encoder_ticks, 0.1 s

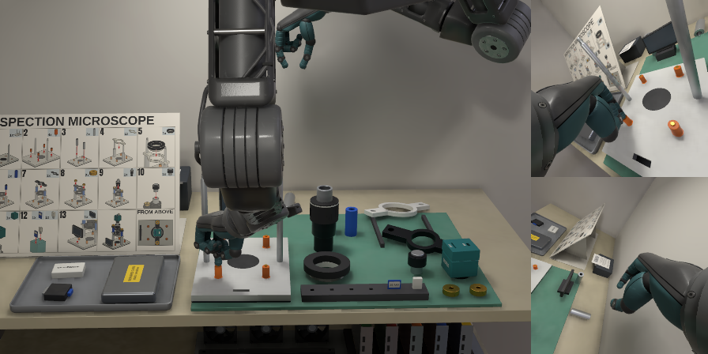R joints -24 34 15 135 46 -74 -10, 379 -308 350, 0 1 -100, 91 42 0, 13, tips 15 27 124, 15 67 125, 6 43 74, -10 40 66. L joints -25 27 -48 97 -64 -37 87, 248 95 60, 24 -5 -97, -95 20 -24, 0, tips 21 -44 80, 17 -48 124, 6 -43 75, -10 -40 66. Torso joints 626. Base. Camera -635 1030 701, 59 -72 -35, -77 -63 -1
1775,2435,2215,3581,2571,1209,1940,13,15,27,124,15,67,125,6,43,74,-10,40,66,1767,2360,1506,3157,1317,1633,3035,0,21,-44,80,17,-48,124,6,-43,75,-10,-40,66,626,0,0,2048

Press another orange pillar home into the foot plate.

1773,2435,2216,3581,2572,1209,1939,13,15,27,124,15,67,125,6,43,74,-10,40,65,1768,2354,1505,3138,1307,1636,3044,0,21,-44,80,17,-47,125,6,-43,75,-10,-40,66,626,0,0,2048
